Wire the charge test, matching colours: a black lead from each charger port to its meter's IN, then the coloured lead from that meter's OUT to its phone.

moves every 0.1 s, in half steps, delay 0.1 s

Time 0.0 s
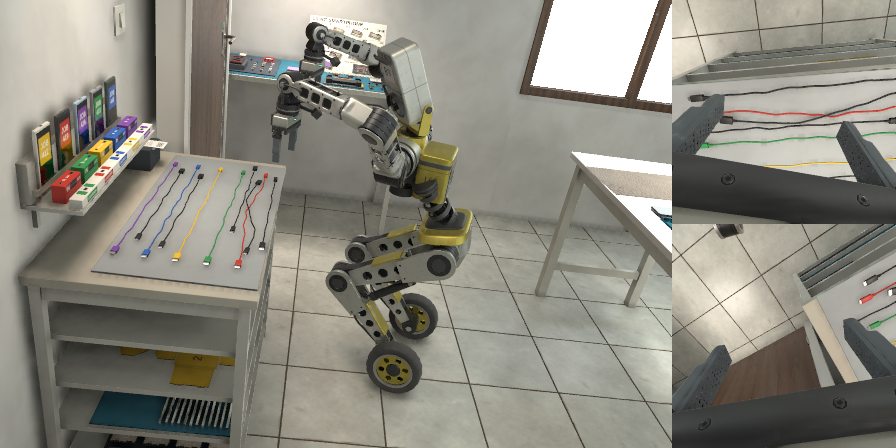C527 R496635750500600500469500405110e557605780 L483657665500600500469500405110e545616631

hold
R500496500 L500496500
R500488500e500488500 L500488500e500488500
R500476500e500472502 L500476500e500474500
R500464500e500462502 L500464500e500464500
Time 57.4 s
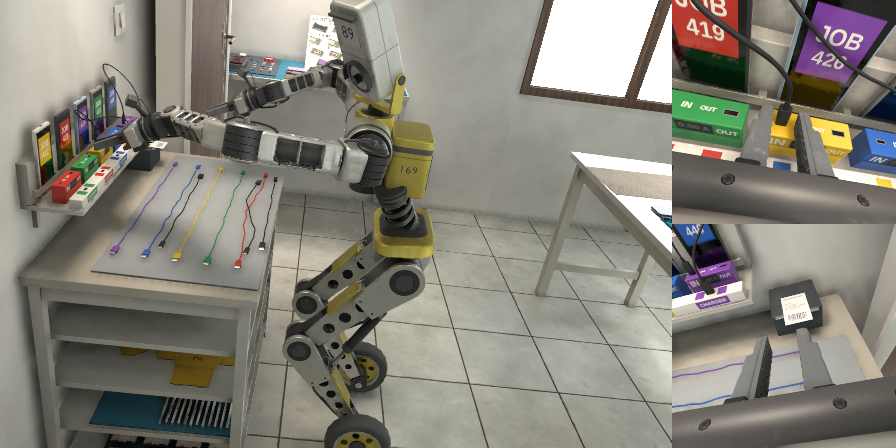C527 R420644706410544502501498600026e518613758 L367645610409542500500500600022e466612559

R526518498514486485500 L547482500497504496500
R532522497517482483500 L559482500490508491500e517464469
R534522496519480481500 L565488501485514486500
R534524498521478478497 L569496502482518481500
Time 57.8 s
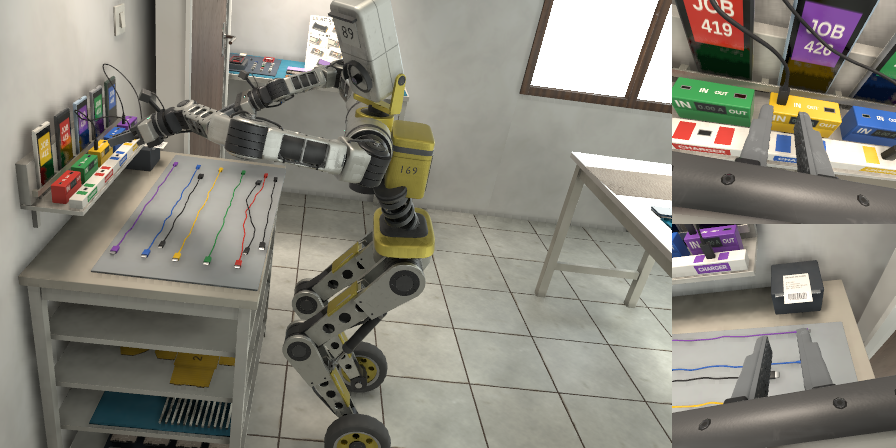C527 R426649706416555497487487598026e522613759 L379641611412547503507506600022e469605551

R536524498521478478497 L573504502480520477500
R536524498521480480500 L573510502478520477503
R536526498521480480500 L573514500478522477500
R536526498521478478500 L570518496478522477500
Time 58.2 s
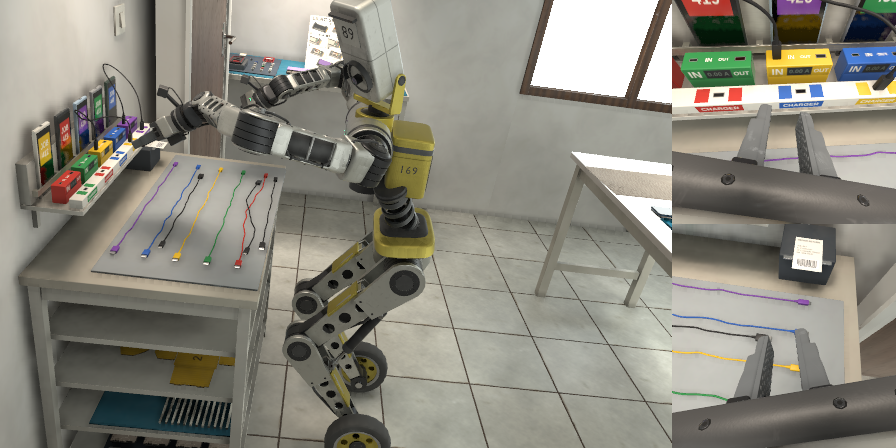C527 R434654705427568494469475592023e524613760 L395643611422562507524519595025e474600545

R536524500521480478500 L568524492478522477500e517482481
R536522500519480481500 L567532489478522477500e516482485
R536524498519480481500 L567534487478520477500e514488485
R535524500521480478500 L569534486478520477500
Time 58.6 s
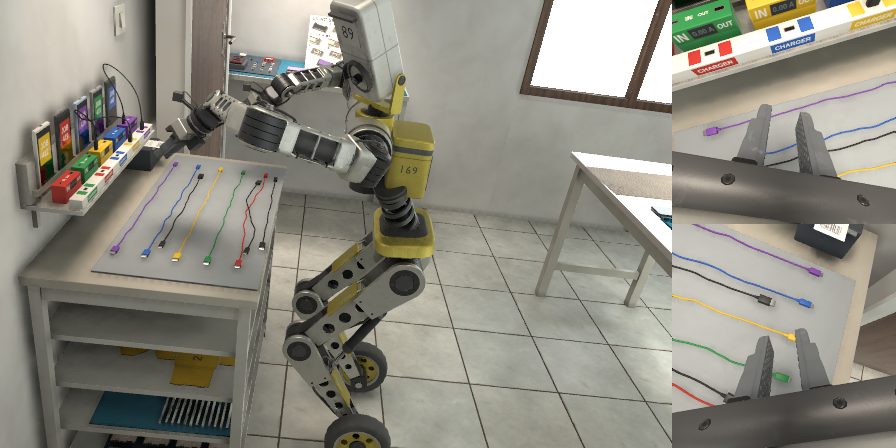C527 R442660705439579494451468581023e525613760 L410649609435575508543529585025e478597540

R535524500521478478500 L567532487478522477500
R536522500521478480500e493488497 L567532487478522477500
R539522501521480480500e491486495 L567532487478520477500
R537522502519480479500e489486494 L569532486478520477500
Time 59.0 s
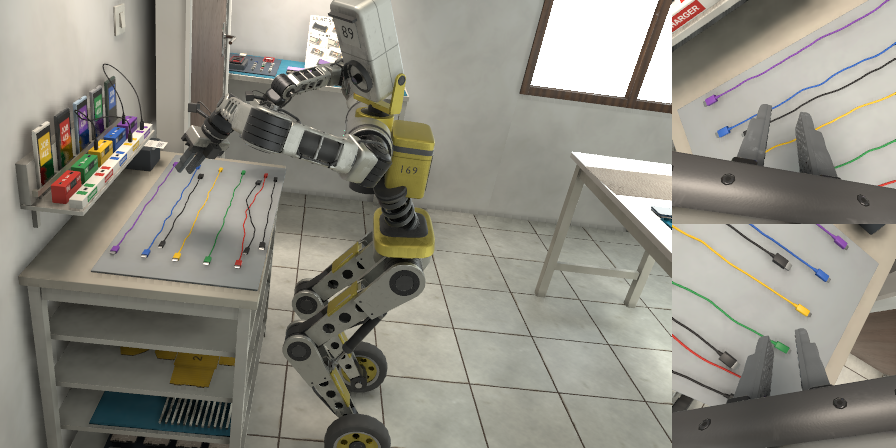C527 R449664705452587498435465568023e524611760 L424655606448585504560533573025e479596538

R537522502519480479500 L568532484478520477500
R537520502521480480500 L566532485478520477500
R537522502521480480500 L566532485478522477500
R535522502521480478500e479500495 L568532484478522477500
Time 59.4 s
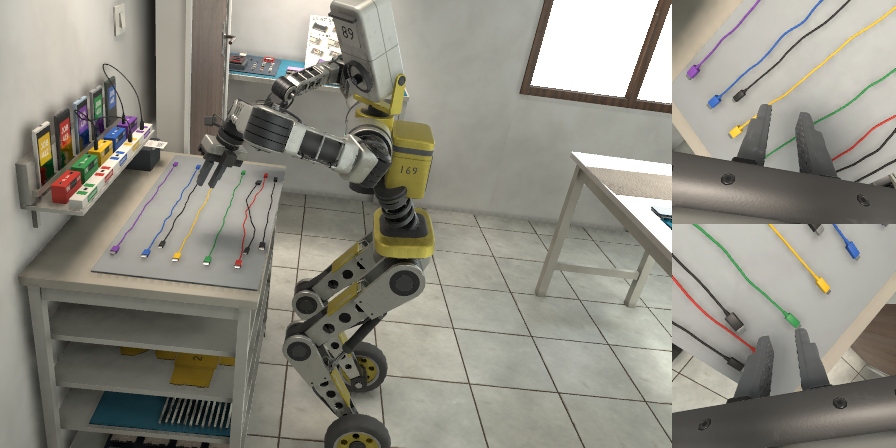C527 R459669705467594507419468549023e520608758 L441663602465593495578532554025e480596537

R537522502521480478500 L568532484478520477500
R537522502521480480500 L568530484478520477500e494496511
R533522502519480481500 L566530485480520477500e492496514
R531524503519480479500 L566530483480522477500e491500516
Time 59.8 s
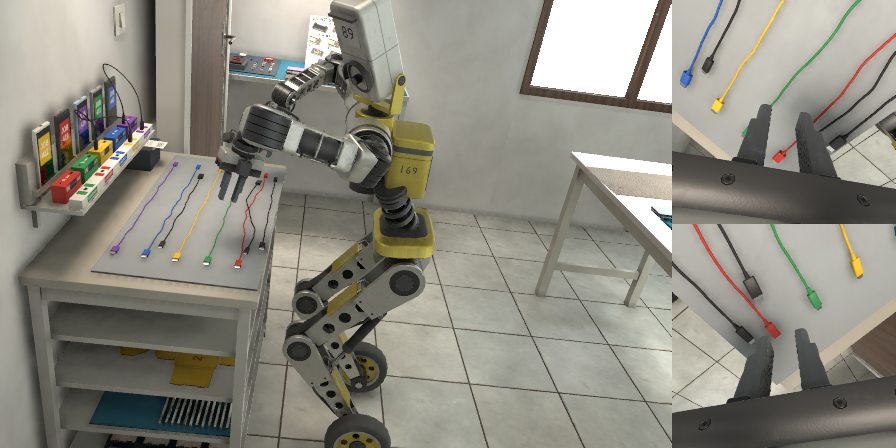C527 R466674706479596517409474533023e516608757 L454669599478596485589526538025e479596539

R527528504521478478500 L566530483478522477500
R523532504521478478500 L562534483478520477500
R521532505519480481500e460512480 L556540486478520477500
R519532503519480481500e458518479 L551546487478520477500
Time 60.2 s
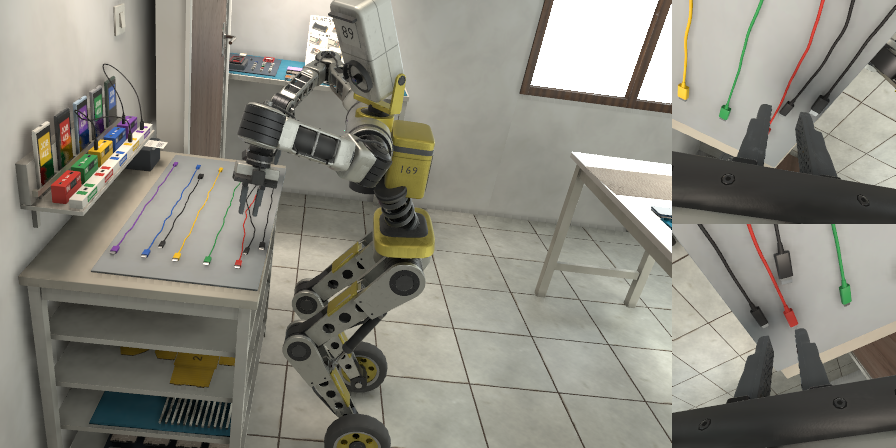C527 R472681707492595531401488512023e506607752 L470677595492595470598513517025e475597545

R517530503519482481500 L545548488480520479500
R514524502516484485500 L535542490485516482500
R511516502510488490500 L523530492488512488500
R506510501505494493500 L511516496493506493500
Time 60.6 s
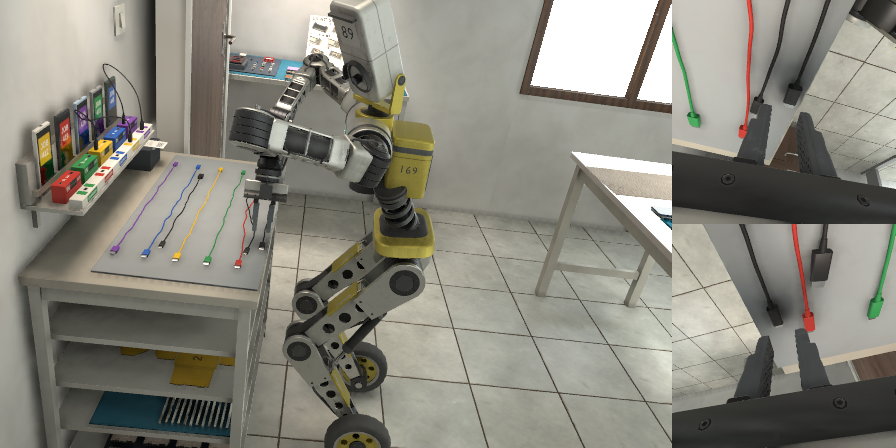C527 R475686707499591541400499499023e499609747 L478686593500591458600501503025e470603552

L504506499
hold
hold
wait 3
R500502500
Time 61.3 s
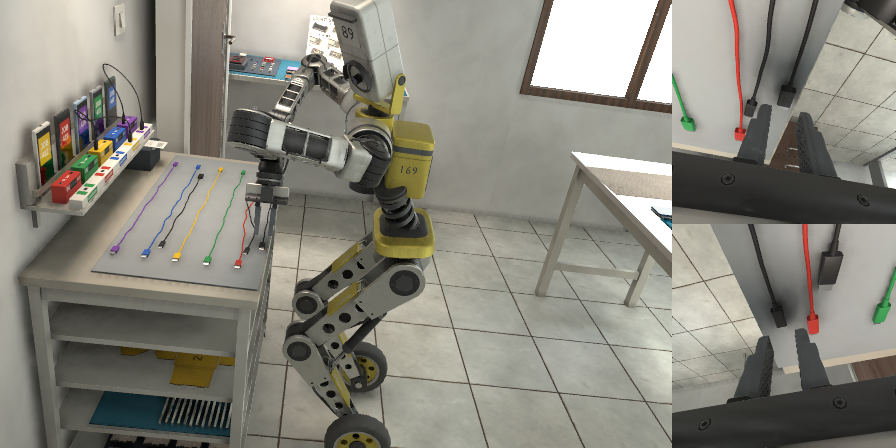C527 R475687707500591542400500499023e498609747 L478687593501590457600500503025e469603553

hold
hold
hold
R500508500 L502508498
R502518500 L501518496
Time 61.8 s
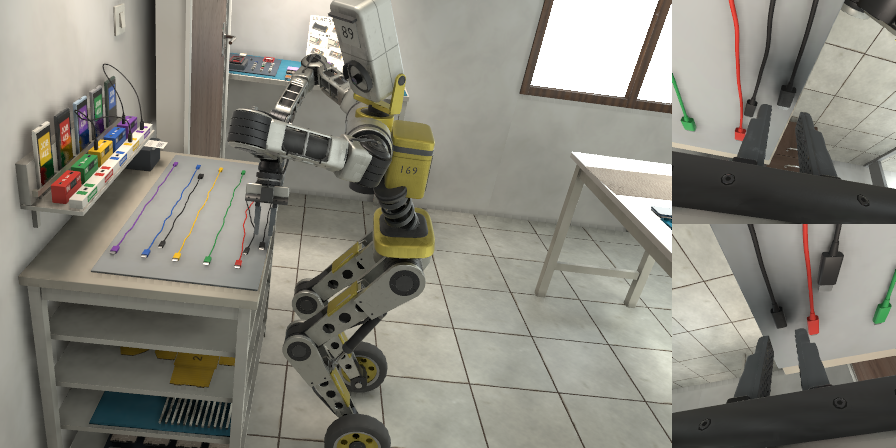C527 R475687707500591542400500499023e498609747 L478687593501591457600500503025e469604553

R504524499 L501526496
R504528499502502500500 L500528498500498500500
R502524500 L500524498
R500518498e496518503 L500518498
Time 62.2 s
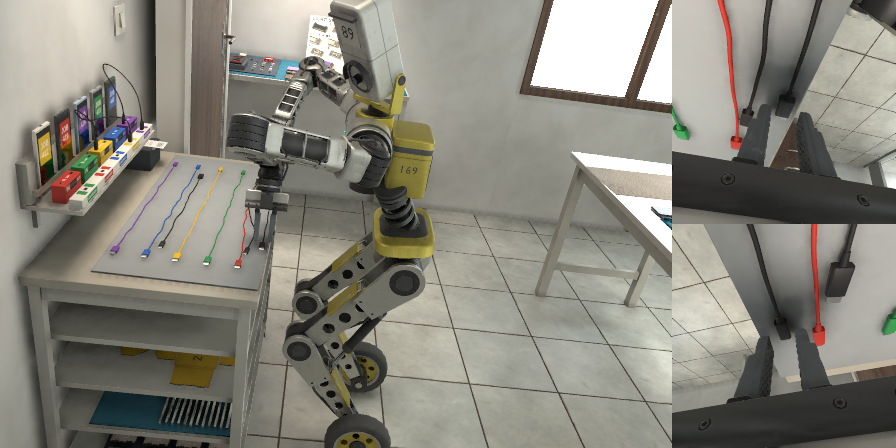C527 R476692707500591542400500499023e496611746 L478692592501590457600500503025e468606554

R500510500e503520508 L500510500
R500506500e503514506 L500506500
R500504500
L500502500
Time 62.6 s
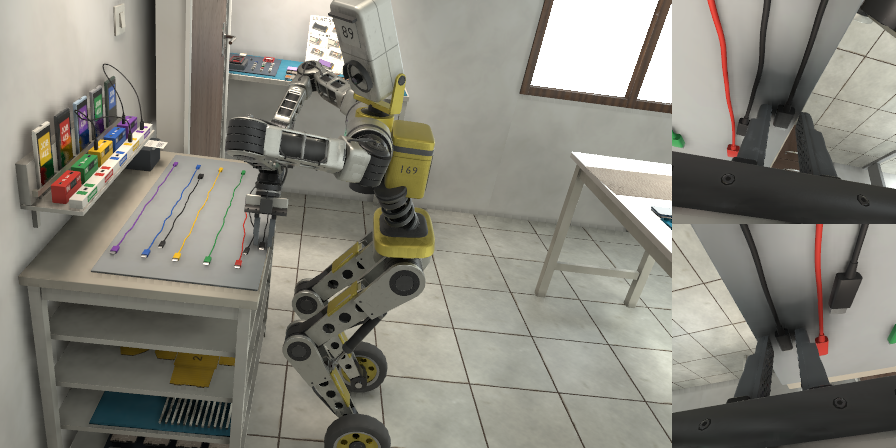C527 R476695707500590543400500500023e496615746 L478695592501590457600500504025e468608554

R500504500498500500477 L500502500500500500475
hold
hold
hold
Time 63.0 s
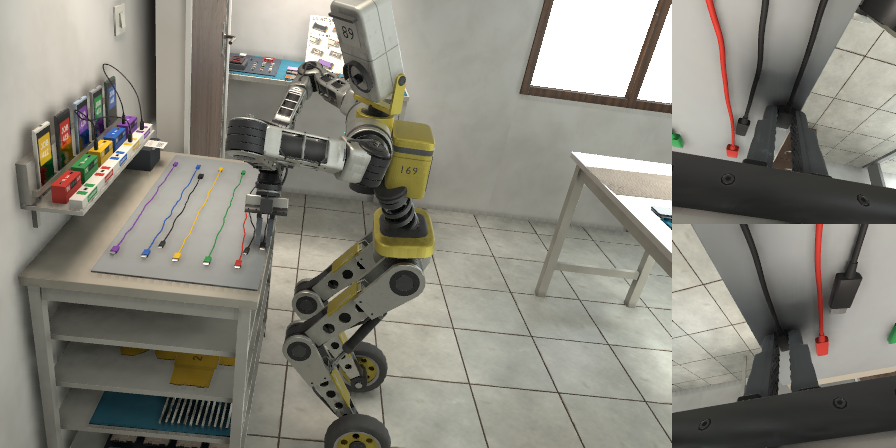C527 R476695707500591542400500500012e496615746 L478695592502590457600500504015e468608554

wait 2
R500494498 L498494502
R499482494498502502500 L497484507502498502500
R496468489495508509500 L498470511507496505500
R491458485490514514500 L493460515512494508500
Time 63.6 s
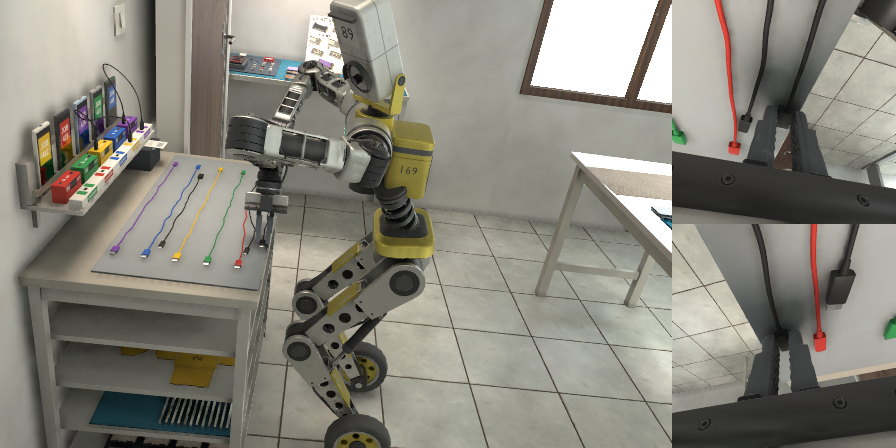C527 R476691705498591541400497502012e497614747 L478691593501591460600502505015e469606553

R481458483487520518500 L479458518516490509500e518468475
R472464480486524523500 L467460520520486513500
R464468478484524525500 L457466520523486514500
R458470479484524525500 L450470519521486515500
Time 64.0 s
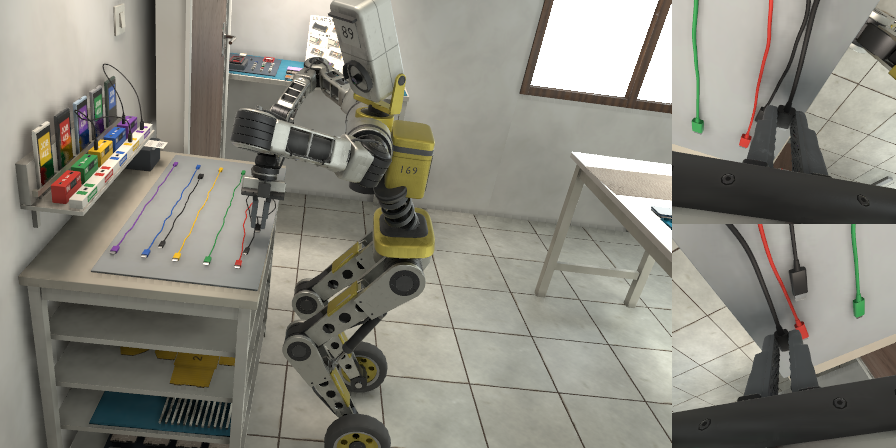C527 R470682701489594531404482520012e500611749 L471683597495596473598509515015e473601546

R456470479484524525500 L445470522521486515500
R456470481484524525500 L447470521523486516500
R456470481484524525500 L446468519523486516500
R456468481484524525500 L446468519521486515500
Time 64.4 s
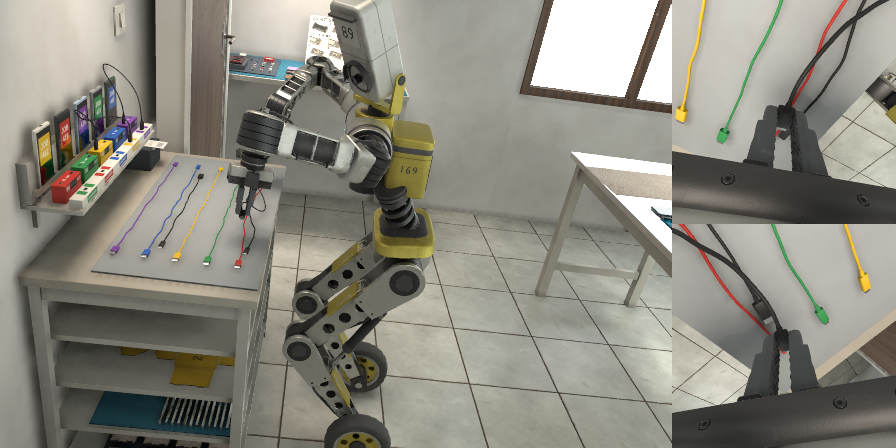C527 R460676697476594523414468541012e501610749 L459676602486598488594517528015e477600540

R456468479484524523500 L445468522523486514500
R456468479484524523500 L446468519523486516500e513494484
R454468481484524525500 L446468519521486517500
R454468481484524525500e493488493 L446468519521486515500
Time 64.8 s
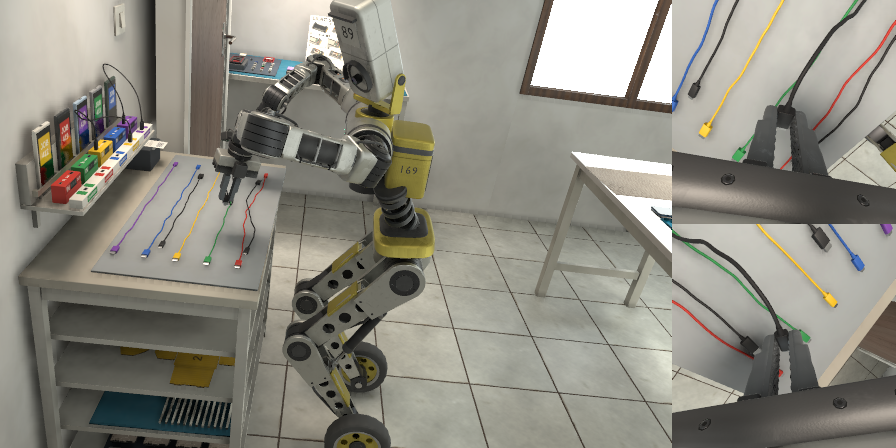C527 R450668692463591517431460560012e500609748 L447669606474597503588522541015e479599537

R456470481484524525500 L446468519523486514500
R456468481484524525500 L446466519523486516500
R457468483484524525500 L446466519523486516500
R457468483484524525500 L446466519523486514500
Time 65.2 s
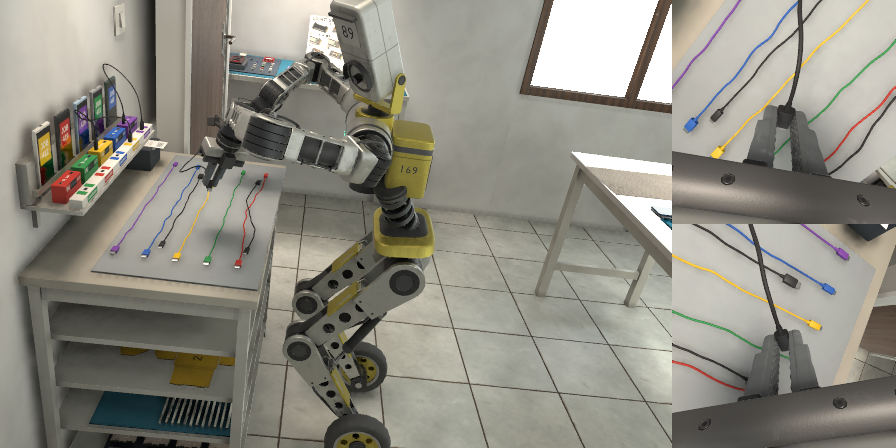C527 R442662689450586515449457575012e498607747 L437662610464592514581524553015e480599535

R457466483484524525500 L446468517523486514500
R457466483486524523500 L446466517521486517500
R457466483486524523500 L446464517521486517500
R457466483484524525500 L446466519523486514500e497498507
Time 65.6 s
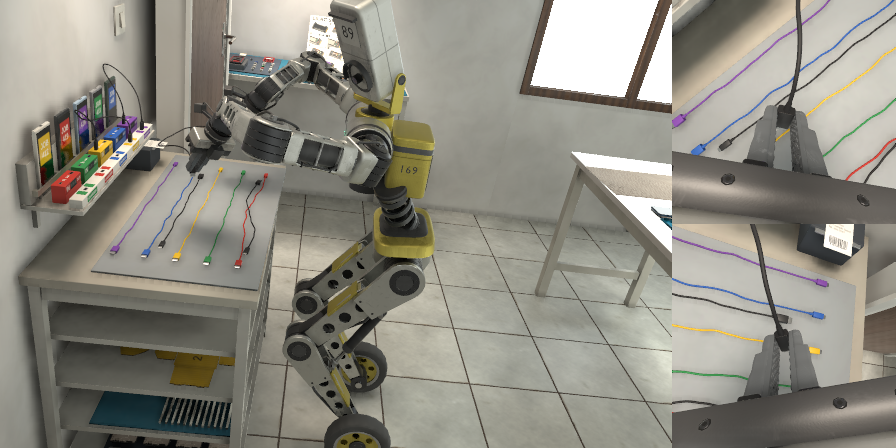C527 R431654685437576516475460588012e493606742 L423653614450583525571522567015e480601535

R457466485484524525500e482490481 L446466519523486514500
R459466485484524525500 L446464517521486517500
R459466483484524525500 L446464517523486516500
R459468485484524525500 L446464517523486514500
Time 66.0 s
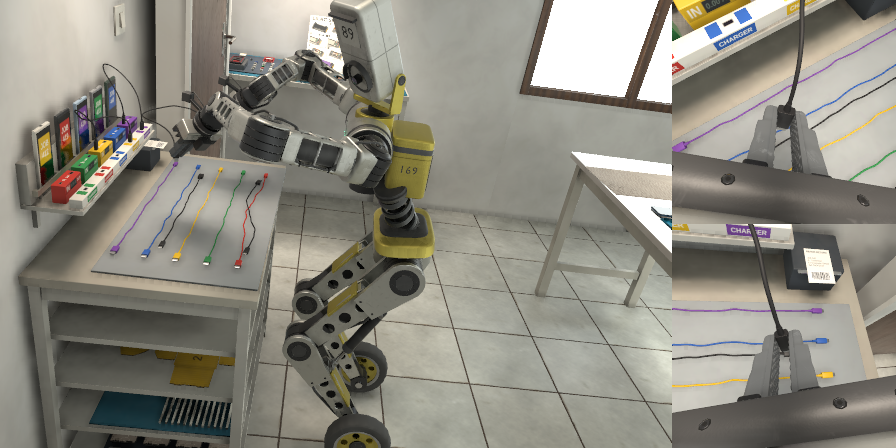C527 R423647682428567519496468595012e490605738 L413647618439573532562518576015e479601536

R459466485484524525500 L446464515523486514500
R459466485484524525500 L446464515523486516500
R459466485486524525500 L446468517521486517500
R459466487486524525500 L446474517521486515500
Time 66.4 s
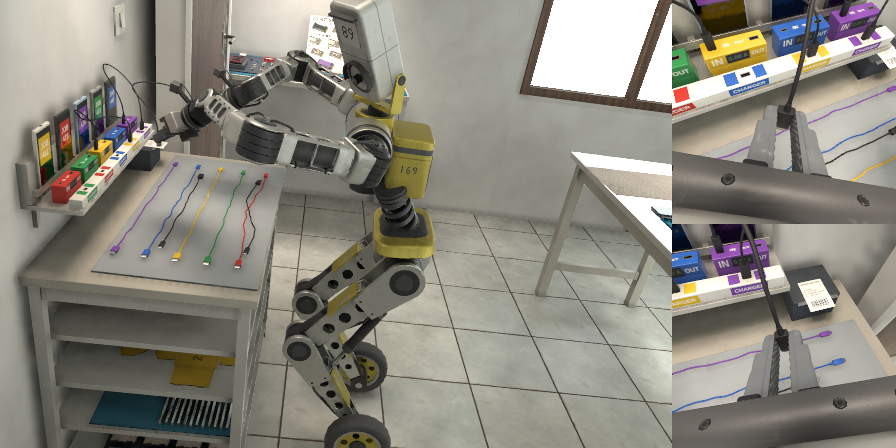C527 R412639678420553527522483596012e483605730 L399638622427558536550510586015e475604540

R461466486486522523500 L446486517521486515500e483516521
R463470488485520521500 L450494515521488515500
R474476490489516516500 L462500513516492511500
R485486493494510511500 L475502508509494507500
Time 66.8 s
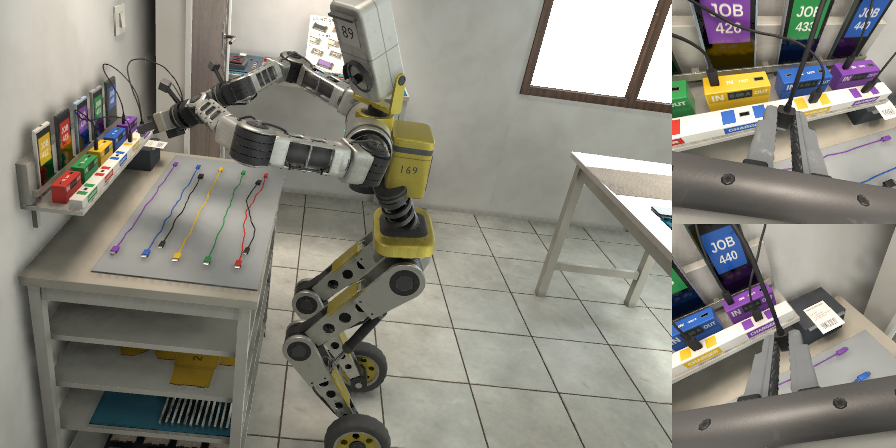C527 R404632675417544535538498593012e478605722 L388636625419545537542501591015e472609544

R493492497497506507500 L489500504
R498498500
hold
hold
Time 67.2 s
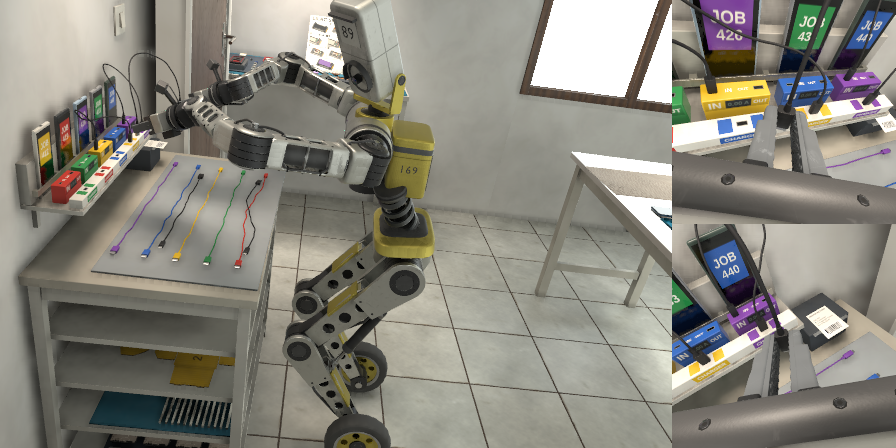C527 R404631675417542537540500591012e478605721 L387636626417543536540500591015e471610545

B500500503
B500500514
B500500529
R499500496 L499500496 B500500544
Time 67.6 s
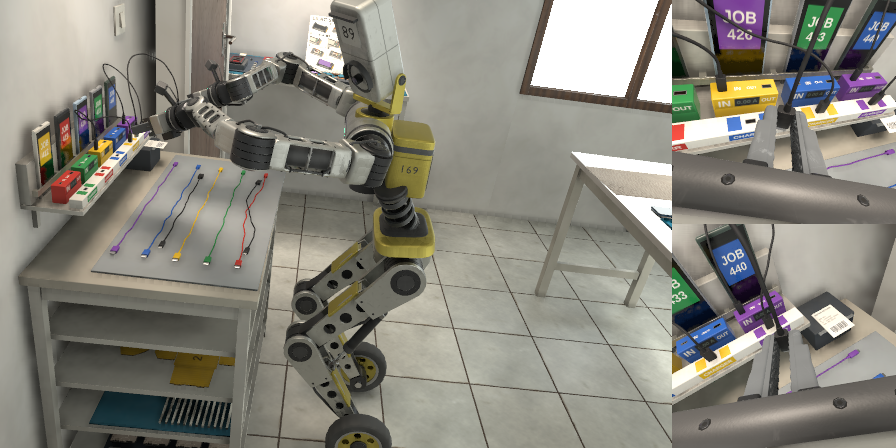C527 R402631671416542534538500593012e476605720 L387636621416543534538501593015e472610544

B500500556
R500500498500498500500 B500500565
R500500498 L502500498500498500500 B500500568
B500500567
